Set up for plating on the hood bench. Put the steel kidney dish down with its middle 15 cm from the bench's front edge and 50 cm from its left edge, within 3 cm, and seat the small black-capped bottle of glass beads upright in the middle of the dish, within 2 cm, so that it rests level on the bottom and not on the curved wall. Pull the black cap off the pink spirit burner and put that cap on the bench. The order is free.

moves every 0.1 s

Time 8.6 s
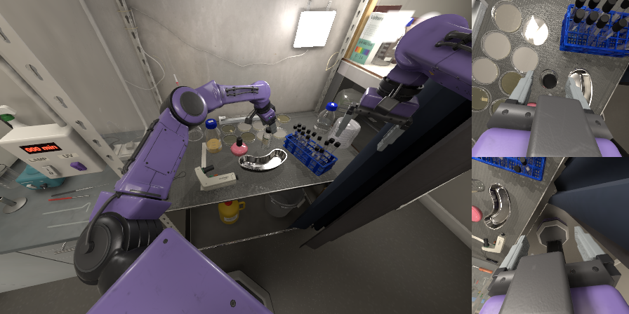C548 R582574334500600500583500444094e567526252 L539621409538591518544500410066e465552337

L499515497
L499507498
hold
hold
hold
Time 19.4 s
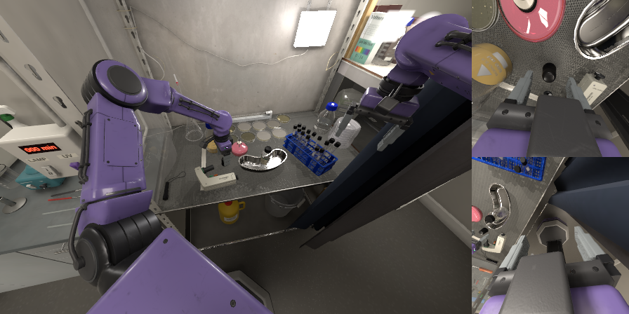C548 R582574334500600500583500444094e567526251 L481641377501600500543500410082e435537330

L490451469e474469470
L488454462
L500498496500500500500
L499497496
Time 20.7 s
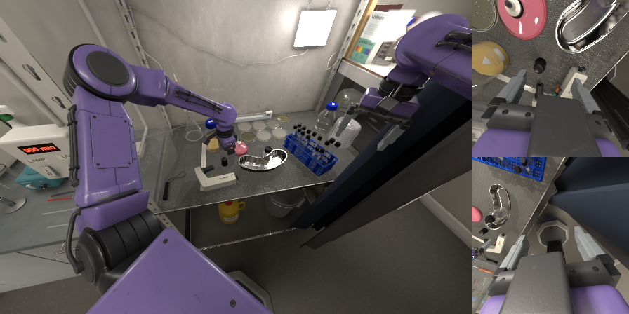C548 R583575334500600500583500444094e567526251 L486633373500600500543500410091e435530325

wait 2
L500498498
hold
L503498500
L509496505
L516493510
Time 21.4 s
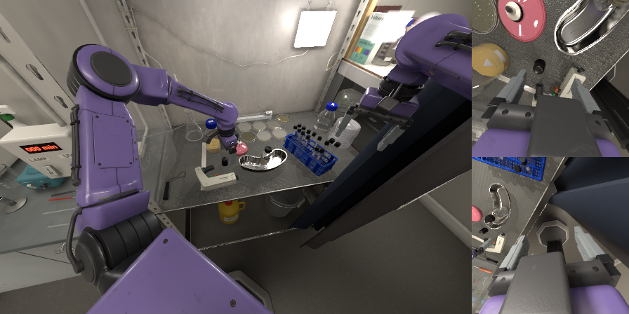C548 R583574334500600500583500444094e567526252 L488632374500600500543500410091e436530326

L521491515
L523486516
L523476513
L522466507
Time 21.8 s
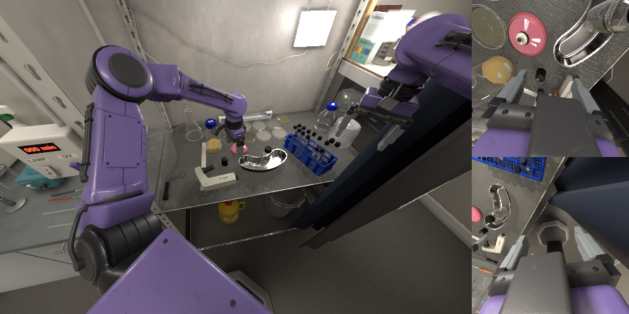C548 R583574334500600500583500444094e567526251 L496626379500600500543500410091e442531327

L521459503
L519459501
L516463501
L512473501e504495496
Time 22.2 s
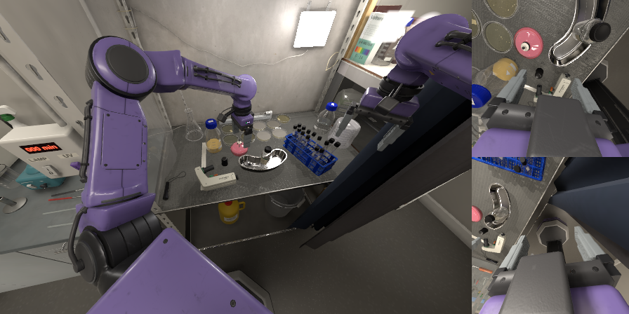C548 R582574334500600500583500444094e567526252 L502612380500600501543500410091e446527325

L506485501
hold
hold
L500500500
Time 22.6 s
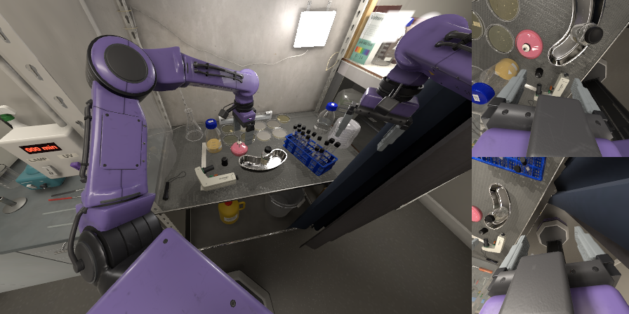C548 R582574334500600500583500444094e567526252 L504609380500600500543500410091e446527324

hold
hold
hold
hold
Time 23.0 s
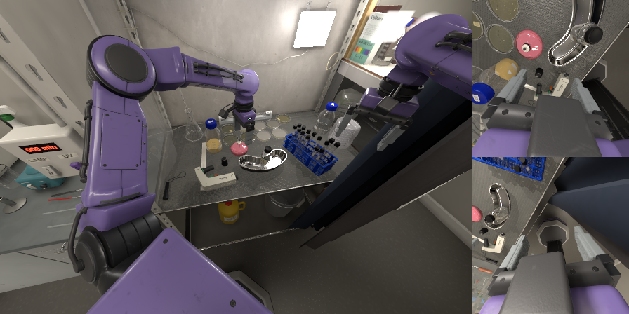C548 R582574334500600500583500444094e567526252 L504609380500600500543500410091e446527324

hold
hold
hold
hold
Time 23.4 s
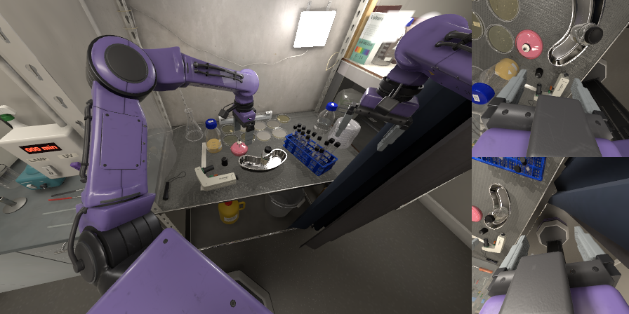C548 R582574334500600500583500444094e567526252 L504609380500600500543500410091e446527324

done
